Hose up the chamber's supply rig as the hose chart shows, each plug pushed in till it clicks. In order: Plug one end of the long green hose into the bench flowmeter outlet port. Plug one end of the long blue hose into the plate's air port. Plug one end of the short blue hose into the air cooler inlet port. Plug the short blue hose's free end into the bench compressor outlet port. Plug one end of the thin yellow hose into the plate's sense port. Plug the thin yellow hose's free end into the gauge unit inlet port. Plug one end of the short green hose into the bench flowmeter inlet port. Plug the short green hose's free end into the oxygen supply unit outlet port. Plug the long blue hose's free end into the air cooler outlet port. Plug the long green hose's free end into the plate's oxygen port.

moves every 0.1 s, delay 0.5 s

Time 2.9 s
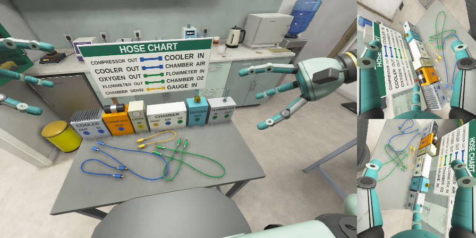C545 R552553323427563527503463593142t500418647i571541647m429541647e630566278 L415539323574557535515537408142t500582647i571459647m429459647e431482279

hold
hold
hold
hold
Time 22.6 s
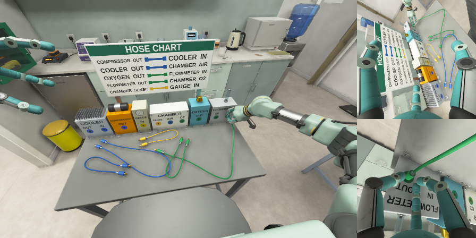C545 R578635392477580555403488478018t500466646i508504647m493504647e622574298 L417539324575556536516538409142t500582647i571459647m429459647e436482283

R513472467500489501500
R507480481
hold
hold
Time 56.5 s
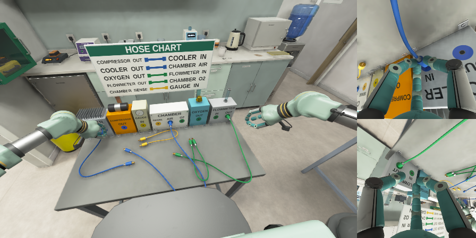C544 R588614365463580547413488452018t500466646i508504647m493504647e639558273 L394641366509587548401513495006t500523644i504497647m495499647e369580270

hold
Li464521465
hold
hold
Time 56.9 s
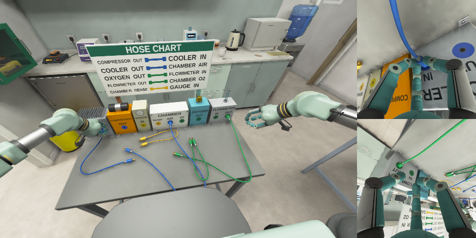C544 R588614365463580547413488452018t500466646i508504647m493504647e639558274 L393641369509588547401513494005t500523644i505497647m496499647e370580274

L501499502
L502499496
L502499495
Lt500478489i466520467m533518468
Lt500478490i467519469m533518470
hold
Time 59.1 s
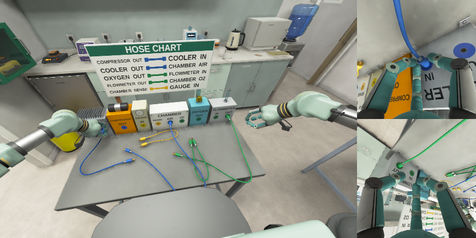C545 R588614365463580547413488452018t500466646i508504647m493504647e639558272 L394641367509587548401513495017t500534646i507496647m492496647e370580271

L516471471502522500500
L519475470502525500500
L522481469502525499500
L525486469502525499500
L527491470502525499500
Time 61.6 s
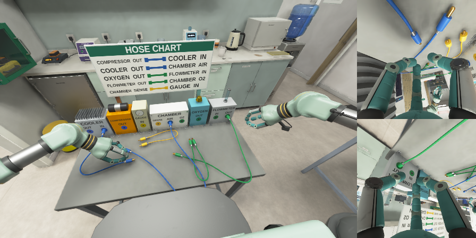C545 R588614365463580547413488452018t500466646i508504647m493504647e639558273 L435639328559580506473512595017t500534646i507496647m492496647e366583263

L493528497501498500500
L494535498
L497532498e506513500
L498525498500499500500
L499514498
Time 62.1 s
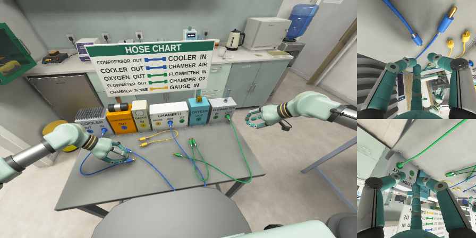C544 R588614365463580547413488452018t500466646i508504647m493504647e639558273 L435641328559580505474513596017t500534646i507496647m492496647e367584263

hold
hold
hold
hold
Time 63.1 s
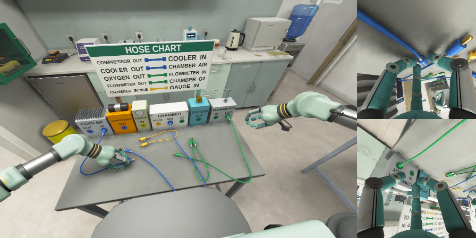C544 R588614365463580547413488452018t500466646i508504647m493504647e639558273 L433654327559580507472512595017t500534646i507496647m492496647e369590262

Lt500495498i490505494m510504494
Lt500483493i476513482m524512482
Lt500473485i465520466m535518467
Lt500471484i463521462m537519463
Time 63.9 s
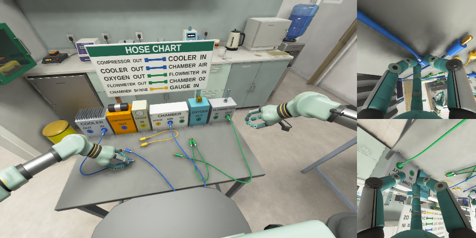C545 R588614365463580547413488452018t500466646i508504647m493504647e639558273 L433654327559580507472512595009t500526646i505498647m494499647e369590262

L500495500500499500500
L499488501500497500500
L499481504500492500500
L498479506500486500500
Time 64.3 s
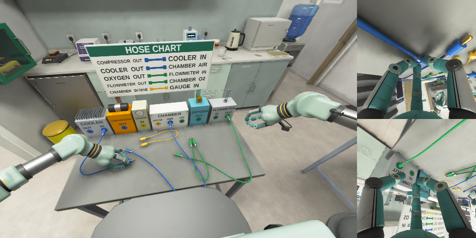C544 R588614365463580547413488452018t500466646i508504647m493504647e639558273 L433654328559580507472512595006t500523644i504497647m495499647e369590262

L498480509500481500500
L497484511500477500500
L497487513500476500500
L496490515500475500500
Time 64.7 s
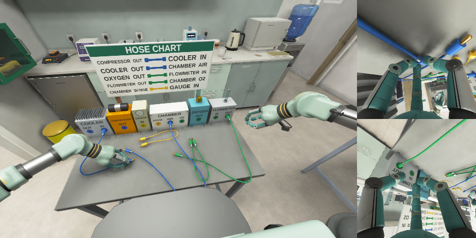C545 R588614365463580547413488452018t500466646i508504647m493504647e639558273 L433653328559580507472512595006t500523644i505497647m495499647e368589262

L496492516500475501500
L496493517500475501500
L496494518500475501500
L496495518500475500500
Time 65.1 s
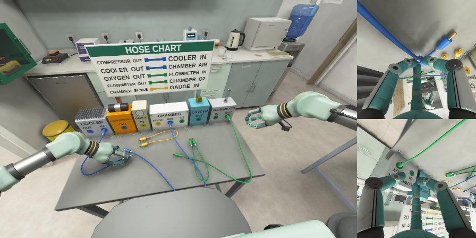C544 R588614365463580547413488452018t500466646i508504647m493504647e639558273 L432647331557581517455512589006t500523644i505497647m495499647e366586259

L496496518500475500500
L496497519500475500500
L496498519499475500500
L495498519499475500500
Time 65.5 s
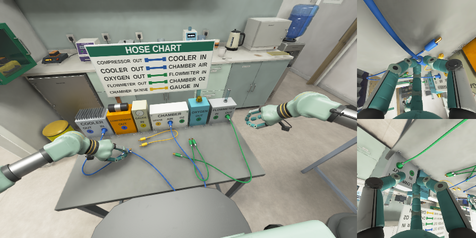C544 R588614365463580547413488452018t500466646i508504647m493504647e639558273 L431645336549581532433512573006t500523644i505497647m495499647e365585259

L495498519500475500500
L496499519500475500500
L496500519500474500500
L496500520500474500500
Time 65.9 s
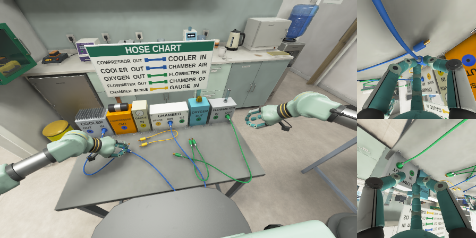C544 R588614365463580547413488452018t500466646i508504647m493504647e639558273 L429644343538581544416512552006t500523644i505497647m495499647e366586260

L495500520500475500500
L495500520499475500500
L495500520499478500500
L496501519500483500500
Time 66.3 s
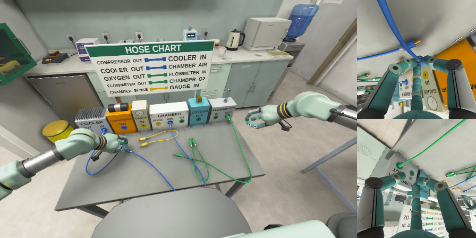C545 R588614365463580547413488452018t500466646i508504647m493504647e639558273 L428644350525582552405512528006t500523644i505497647m495499647e369589264

L496501516500489500500
hold
hold
hold
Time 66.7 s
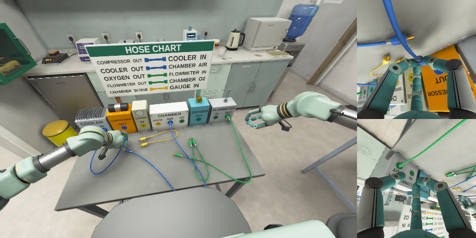C545 R588614365463580547413488452018t500466646i508504647m493504647e639558273 L426644356512582556401512504006t500523644i505497647m495499647e374592269

hold
hold
hold
L496493503503503500500
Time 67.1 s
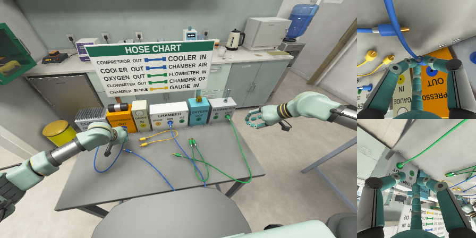C545 R588614365463580547413488452018t500466646i508504647m493504647e639558272 L425645362502582557402512485006t500523644i505497647m495499647e378594274

L493488508505506501500
L491487514506506501500
L492490517504505501500
L495495518502503500500
L497497517
L498498515
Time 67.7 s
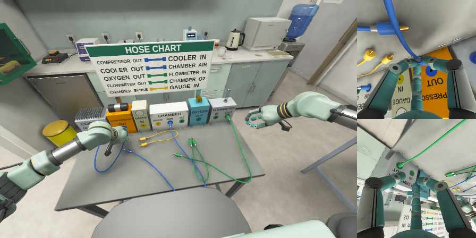C545 R588614365463580547413488452018t500466646i508504647m493504647e639558273 L425645363502582557402512485006t500523644i505497647m495499647e378594275

L497498514
L498499515
L498498516501500500500
L498499514
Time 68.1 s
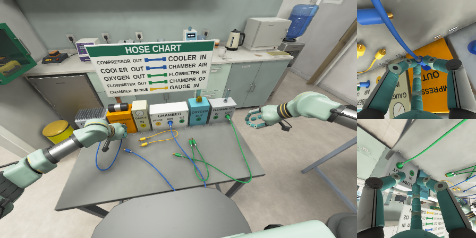C544 R588614365463580547413488452018t500466646i508504647m493504647e639558273 L422642368504579561401512491006t500523644i505497647m495499647e378593275

hold
hold
hold
L500499502
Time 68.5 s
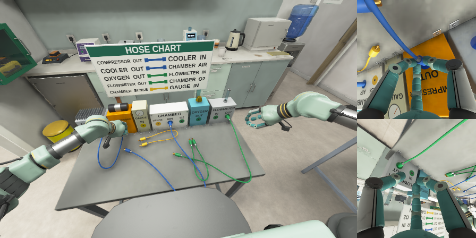C544 R588614365463580547413488452018t500466646i508504647m493504647e639558273 L422642372505580560401512492005t500522644i505497648m496499647e379592278

L501499496
L501499495
hold
L502498496
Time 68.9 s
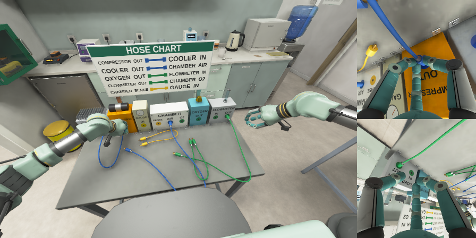C544 R588614366463580547413488452018t500466646i508504647m493504647e638558275 L421642375505580560401512492005t500522644i506497648m497498646e381592281

hold
hold
hold
Lt500509500i493504495m504501496
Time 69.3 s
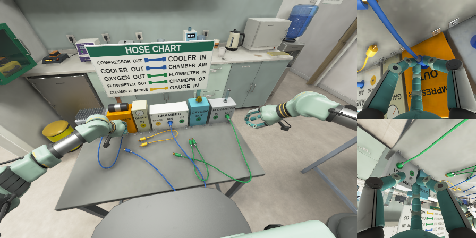C544 R588615365463580547413488452018t500466646i508504647m493504647e639558274 L421642372504579561401512492005t500522644i506497648m497498647e380592278

Lt500517500i501499499m497497500
Lt500516499
Lt500512499
Lt500500502
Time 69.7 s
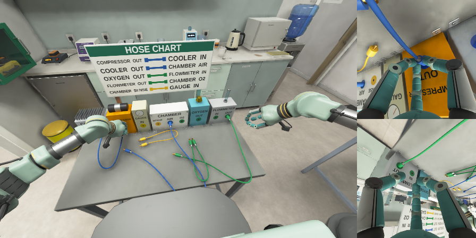C545 R588614365463580547413488452018t500466646i508504647m493504647e639558272 L422642372504579561401512492005t500522644i506497648m496499647e380592277

Lt500495503
Lt500494503
hold
hold
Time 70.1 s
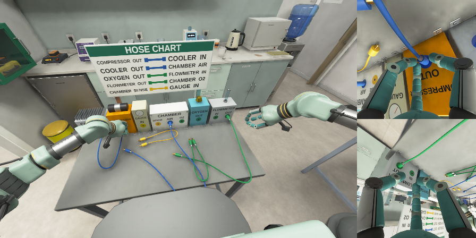C545 R588614365463580547413488452018t500466646i508504647m493504647e639558272 L422641372505579561401512492020t500538643i507496647m493497647e379593277

hold
L499499499
hold
hold
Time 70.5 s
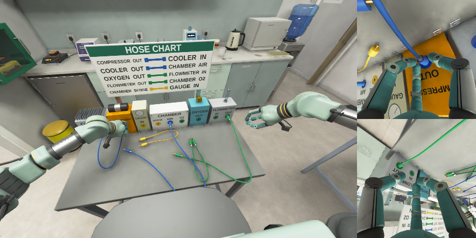C545 R588614365463580547413488452018t500466646i508504647m493504647e639558273 L422641372505579561401512492018t500535646i507496647m493496647e379593277

hold
L501490494500499500500
L503482489500496500500
L506476486500490500500
L508477486500483500500
L510481488500477500500
L511484490500475500500
L511487491500474500500
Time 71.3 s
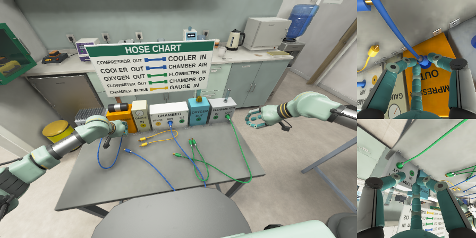C545 R588614365463580547413488452018t500466646i508504647m493504647e639558272 L422641371505579561401512492018t500534647i507496647m493496647e379593277

L512489491500474500500
L513491491500473500500e527502526
L514492492500473500500
L514494492500473500500
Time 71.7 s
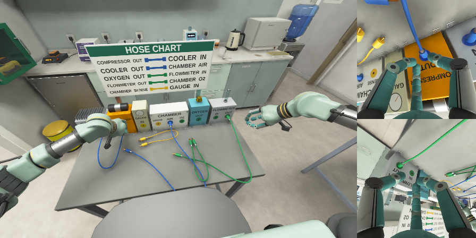C544 R588614365463580547413488452018t500466646i508504647m493504647e639558273 L424635368496579561403512478018t500534647i507496647m493496647e380591279

L515495493500474500500
L515497493500474500500
L515498494500474500500
L516499495500473499500e534493526
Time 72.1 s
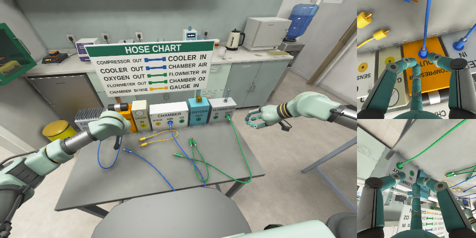C545 R588614365463580547413488452018t500466646i508504647m493504647e639558273 L427631365479579557414512451018t500534647i507496647m493496647e387593285

L516500495500473499500e530479529
L516500496500473500500e528465532
L515501496500474500500e528457532
L514502497500473500500e530458529
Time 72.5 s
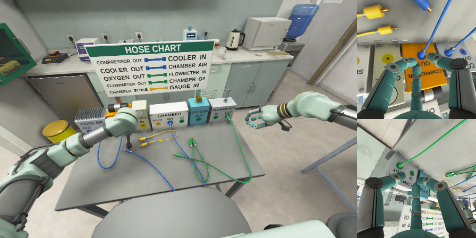C545 R588614365463580547413488452018t500466646i508504647m493504647e639558272 L432630362464579549431512429018t500534647i507496647m493496647e396593293

L514503497500473499500e532462525
L514504498500473499500e536468522
L514505498500474499500
L514505499500474499500
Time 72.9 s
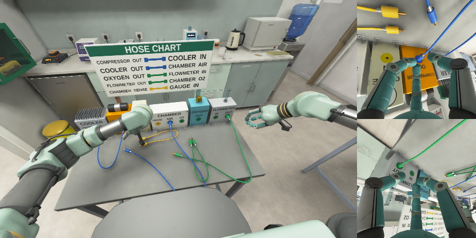C545 R588614365463580547413488452018t500466646i508504647m493504647e639558272 L437630361452580536454512412018t500534647i507496647m493496647e406588302

L513507499500474499500
L512508499501474500500
L511509499501474500500
L509511500501474500500
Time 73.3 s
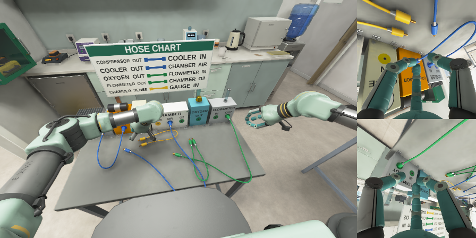C545 R588614365463580547413488452018t500466646i508504647m493504647e638558272 L441632360443580520482512402018t500534647i507496647m493496647e415575310

L507512500500475499500
L504512500500478499500
L502510499500482499500
L500506499501488500500
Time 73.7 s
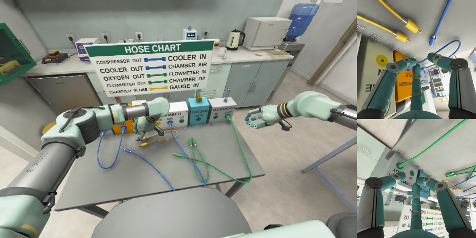C545 R588614364463580547413488452018t500466646i508504647m493504647e638558272 L446634360440580503511512401018t500534647i507496647m493496647e427571314

L500502498
hold
hold
hold
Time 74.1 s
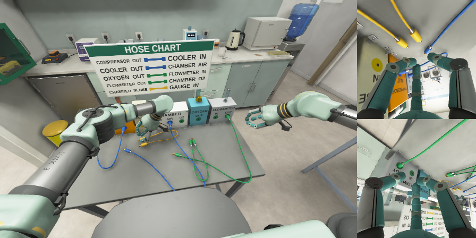C545 R588614364463580547413488452018t500466646i508504647m493504647e638558272 L448638360442580487537512408018t500534647i507496647m493496647e437572316

hold
hold
hold
L498498497
